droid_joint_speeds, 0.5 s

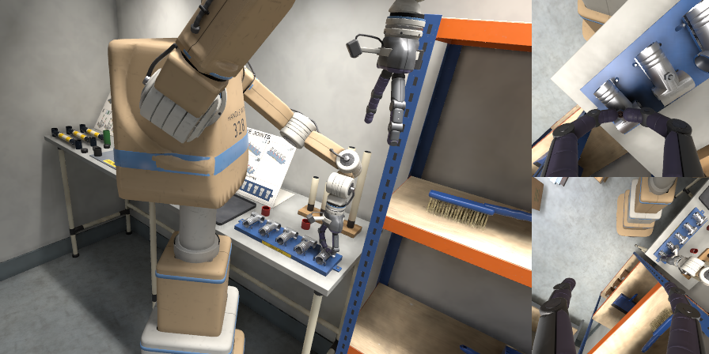R joints 149 12 -121 86 -84 58 61, 364 -189 541, 0 0 -100, 0 100 0, 126, tips 0 -74 146, 0 74 147. L joints 54 4 -69 48 -75 -38 50, 398 125 47, 0 0 -100, -29 96 0, 6, tips 0 12 129, 0 -11 130. Torso joints 698. Base. Camera 155 -788 670, 2 92 -39, 99 2 10

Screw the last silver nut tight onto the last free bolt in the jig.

[0.00, 0.00, 0.00, 0.00, 0.00, 0.00, 0.00, 0.00, 0.000, 0.000, 0.000, 0.000, 0.000, 0.000, 0.19, 0.00, -0.51, 0.06, 0.11, 0.42, -1.80, 1.00, 0.000, 0.000, 0.000, 0.000, 0.000, 0.000, 0.000, 0.000, 0.000, 0.000]
